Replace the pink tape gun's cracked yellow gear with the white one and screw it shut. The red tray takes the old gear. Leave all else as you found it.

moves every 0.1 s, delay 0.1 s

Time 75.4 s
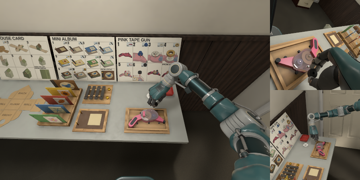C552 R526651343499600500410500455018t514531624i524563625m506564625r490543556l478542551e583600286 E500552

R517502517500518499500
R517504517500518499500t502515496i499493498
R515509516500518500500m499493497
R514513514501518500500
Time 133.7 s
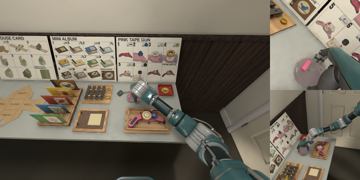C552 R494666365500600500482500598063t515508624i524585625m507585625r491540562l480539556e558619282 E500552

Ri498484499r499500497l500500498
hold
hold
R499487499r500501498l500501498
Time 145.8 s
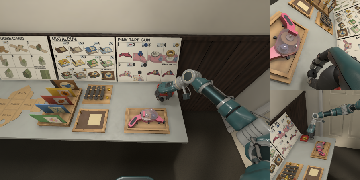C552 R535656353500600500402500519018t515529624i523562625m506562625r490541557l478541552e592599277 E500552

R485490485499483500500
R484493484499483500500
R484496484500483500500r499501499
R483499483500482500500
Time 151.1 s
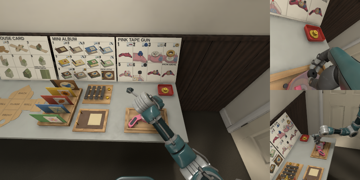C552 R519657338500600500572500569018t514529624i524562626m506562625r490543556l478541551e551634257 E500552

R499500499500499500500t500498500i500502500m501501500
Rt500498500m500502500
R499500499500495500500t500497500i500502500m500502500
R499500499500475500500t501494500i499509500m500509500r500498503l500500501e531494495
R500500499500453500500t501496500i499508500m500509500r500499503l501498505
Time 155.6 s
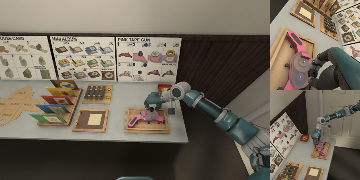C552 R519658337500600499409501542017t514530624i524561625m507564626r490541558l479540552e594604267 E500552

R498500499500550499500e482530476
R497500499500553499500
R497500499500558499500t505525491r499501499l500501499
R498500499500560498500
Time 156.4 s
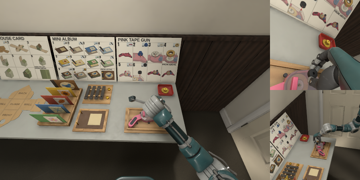C552 R519658338498600500549501587017t515530624i524561625m507563626r489543555l478542550e561632255 E500552

R497500498499512499500
R498500498
hold
hold
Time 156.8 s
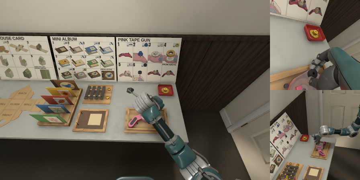C552 R519658337499600500573501569017t515530624i524561625m507563626r489543555l478542550e550634257 E500552

R498500499500500499500t504524491i498488496m499487494
Rt502512497i499494499m499494498
R499500499500499500500t500499500i500501500m500500501
Rm500501500e504499502
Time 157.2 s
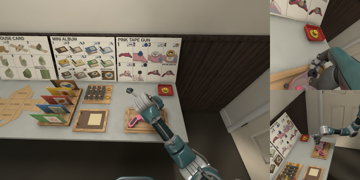C552 R519658337500600500573500569017t515530624i524561626m507563626r489543555l478542550e550634257 E500552

Rt500498500i500502500m501501500
R499500499500499500500t500498500i500502500m500502499
R498500499500495500500t500497500i500503500m500503500
R499500499500475500500t501493500i499508500m500508499r500499502l500499501
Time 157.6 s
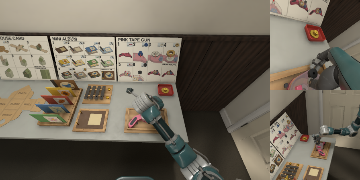C552 R519658337500600500572500570022t515527624i524564626m507566626r489543555l478542550e551634257 E500552

R500499499500453500500t501495500r500498506l501498505e555486490
R501499498500442501500t500497500m500503500r500499504l500498504
R501499498500439501500r500499507l501499506
R500499499501439501500
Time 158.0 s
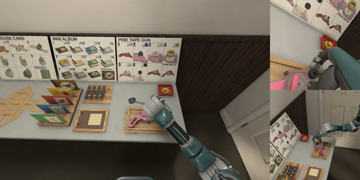C552 R519658337500600499522501598035t515522624i523571626m507573625r490541560l478540554e570629254 E500552

R500498499501440502500r500499505l501500504
R500498500500445502500r500500502
R501497501500449502500
R500498500501451502500r500500501e519462531
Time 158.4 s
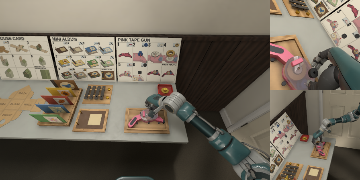C552 R519659337501600499440501580035t515522624i523572626m507572626r490540565l479539559e590613259 E500552

R501498500501452501500e510466534
R502498501500452501500
R500498501500448501500
R498499500500444501500
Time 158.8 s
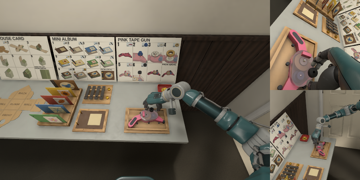C552 R519658337501600500402501520035t515522624i523572626m507572626r490540566l479539559e594601272 E500552

R498499500500441501500
R498499500500440500500
R498498500500439500500e458488541
R498498500500442500500
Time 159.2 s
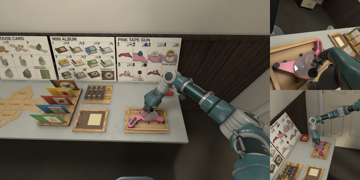C552 R519659337500600501420500440035t515522624i523572626m507572626r490540566l479539559e580600287 E500552

R499498500499462499500
R500499499499485499500
R501499499500497499500
R500499499
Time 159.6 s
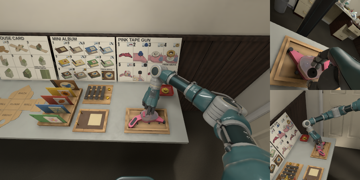C552 R520658337499600500465500406035t515522624i523572626m507572626r490540566l479539559e570596297 E500552

Rt500503500i500496500m500497500
Rt500505500i500493500m500494500
Rt500505500m500494500
Rt500505500i500493499m500494499
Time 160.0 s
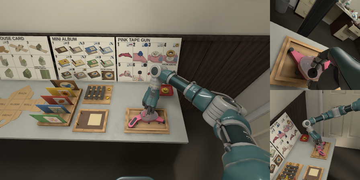C552 R519658337500600500465500406030t515524624i523568626m507569626r490540566l479539559e569596297 E500552

R500500499500501500500t500504500i500498499m500494499
Rt500504500m500494499
Rt500500499i500499500m499499500
R499499499500501500500t501508498i499494499m499496498r500500499
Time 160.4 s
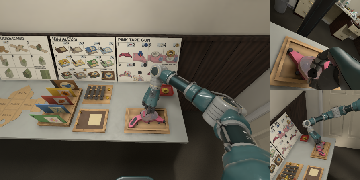C552 R519658337500600500464500407021t515529625i524565625m507564626r490540566l479539559e570596297 E500552

Rt502518494i499489497m499491496r500500497l500500497
Rt502521493i498488496m500489495
R499499499500503500500t502516495i499491497m500491496r500500497l501500497
R499499499500523499500t502516495r500500497l501501498
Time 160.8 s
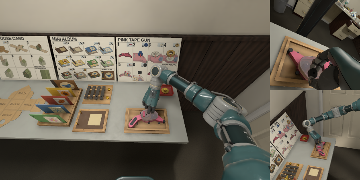C552 R519658337500600500463500407017t515531624i524563625m506563625r490540564l478540557e570596297 E500552

R500499499501546499500l501501498e531508476
R501499498501558500500r500500497l500500498
R501499498500560500500t502519494i498490497m499490496l500500498
R499499498500559500500t502521493i498489497m499489496r500501497l500500498e538503461
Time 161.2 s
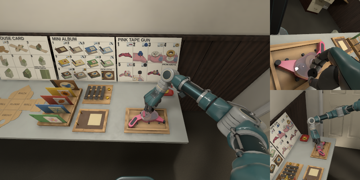C552 R520658337501600500413501450017t515530624i524563625m506563625r490540560l479540554e580599288 E500552

R499499499500558500500t503524491i498488496m499488495r500501497l500501498
R498500498500556500500l500501498e526504463
R497499498501553501500r500501498e511520460
R498499498501551500500l500501499e498530460
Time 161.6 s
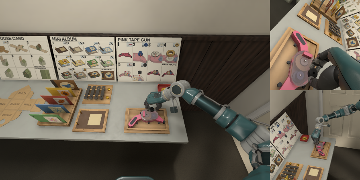C552 R519658337501600499405501531016t515531624i524562625m505562625r490541557l478541552e594601272 E500552

R498500498501550500500
R497500499501550499500i497488496r500501499e483530474
R497500499500553499500
R497500499500558499500
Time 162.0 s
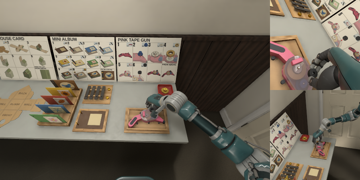C552 R519658337500600499451500587016t514531624i524562625m505562625r490542556l478542551e591613258 E500552

R498500499500560499500
R498500500500561499500
R498500500500561498500
R498500500500557498500e435518513
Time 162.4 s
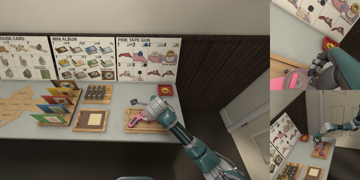C552 R519658338498600500536501593016t515531624i524562625m505562625r490542556l478542551e569629254 E500552

R497500499499536498500
R498499498499514499500
hold
Rt503520493i498489496m501490496r500501500
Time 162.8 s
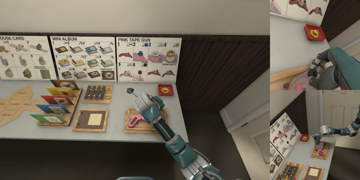C552 R519658337499600500573500569016t514531624i524562625m505562625r490542556l478542551e552634257 E500552

Rt502515495i498491497m501492497
hold
R498500500
hold
R498499499
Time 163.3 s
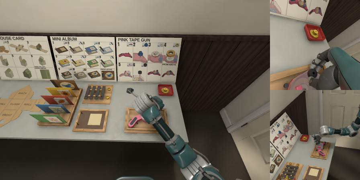C552 R519658337500600500572500569017t515530624i523563625m506563625r490543556l478542551e551634257 E500552

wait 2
Rt501508498i499495499m500496499
R498500499500499500500t500499500i500499500m500499500
Ri500501500m500501500
Rt500498500i500502500m500502500
R498500499500499500500t500498500i500502500m500502500
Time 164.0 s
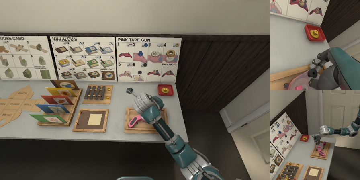C552 R519658337500600500572500569020t514529624i524564626m506564626r490543556l478542551e551634257 E500552

R499500499500495500500t500497500i500503500m500502500
R500500499500475500500t500495500i500506499m500507499r500498503l501498502
R500499499500453500500m501507499r500497504l500499502e555486490
R501499498501442501500t501496500i500504500r500498507l501498506
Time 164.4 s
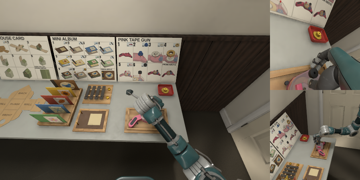C552 R519658337500600500560501580027t514526624i524568625m506568626r490543557l478542551e556633256 E500552

R501499498501439501500m500501500l500500504
R500499499500439501500r500500504l500499502
R500498500500440501500l500500502
R501498500501445502500r500500502
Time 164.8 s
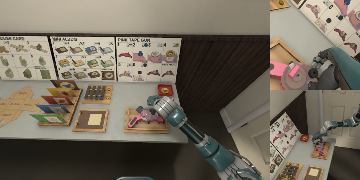C552 R518659337501600499477501597035t515522624i524572625m506572625r490541563l478540556e582622255 E500552

R502498500501450502500r500500502
R501498500500452501500l500500502e519462532
R500498501500452501500e509465537
R502498502500451501500
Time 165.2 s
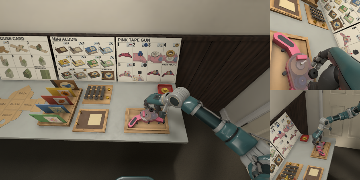C552 R518659337501600499415501553035t515522624i524572625m506572625r490540566l478540558e594605265 E500552

R500499501500448501500l501499501
R499499500500444501500
R498499500500441501500
R498498500500440501500
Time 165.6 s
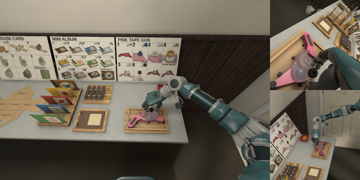C552 R519659337501600500402501479035t515522624i524572625m506572625r490540566l479539560e588600280 E500552

R498498500500439500500
R498499500500442499500t500500501e459487536
R499498500499462499500
R500498499499485499500
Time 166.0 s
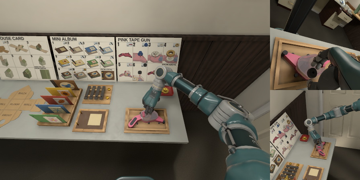C552 R519659337499600501453500412035t515522624i524572625m506572625r490540566l479539560e572597295 E500552

hold
hold
hold
hold
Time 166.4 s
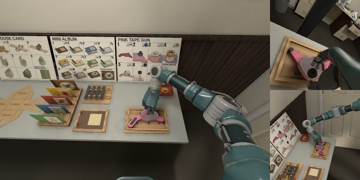C552 R519658337500600500465500406035t515522625i524572625m506572625r490540566l479539560e569596297 E500552

Rt500506499i500495500m500496500
hold
Rt500506500i500495500m500496500
R500499500i500495500m500496500
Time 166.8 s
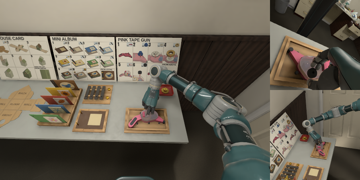C552 R519658337500600500465500406028t515526624i524568625m506569625r490540566l479539560e569596297 E500552

R500499500500501500500t500503500i500495500m500496500
Rt500504500i500499500m500496500
R499500499t499500500m500496501
R499500499501501500500t500504499i499496499m500499500
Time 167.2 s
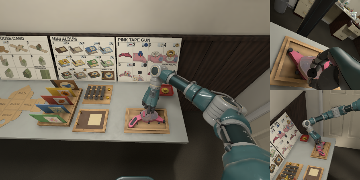C552 R519658338500600500464500407021t515529625i524565626m506565625r490540566l479539560e569596297 E500552

Rt501514496i499490498m500495498r500500498l500500498
R499500499500505500500t502519494i499489497m500493496r500500497
R499500499500525499500l501500497
R500500498500547499500i498489497m500492497r500500497
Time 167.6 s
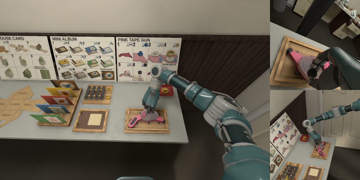C552 R519658338500600500461500408019t515530624i524564626m506564625r490540564l479539558e570596297 E500552

R501500498500558500500r500500497l501501497
R500500498500560500500t503520493i498488496m500491496e541507461
R500500498500559500500t504523492i498487496m499490496r500500497l500500498
R499500498500558500500t505525491i498486495m499489495l500500498
